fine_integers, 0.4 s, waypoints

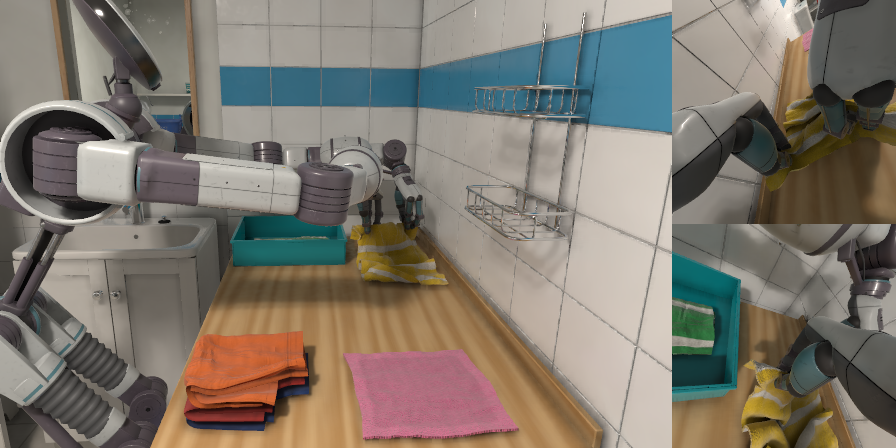R 808 243 129, 4 0 -100, 62 78 3, 0, tips 22 41 154, 29 62 154, 5 62 154. L 944 252 128, 3 -2 -100, -24 97 -3, 2, tips 18 -40 154, 26 -61 154, 6 -63 154. Base. Camera 365 -1188 543, 22 94 -26, 97 -22 1
80779,24274,12902,10210,29339,228,34,2156,4135,15411,2924,6170,15447,523,6247,15369,94426,25187,12751,-3820,30906,-377,190,1779,-3972,15350,2576,-6078,15400,585,-6326,15421,0,0,0

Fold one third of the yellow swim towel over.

79868,22053,17949,10396,28841,474,0,2485,7150,14321,2854,4309,14711,603,5645,15065,93692,22535,17614,-4114,31126,-362,0,2393,-6842,14384,2888,-4301,14699,686,-5578,15047,-23,36,1
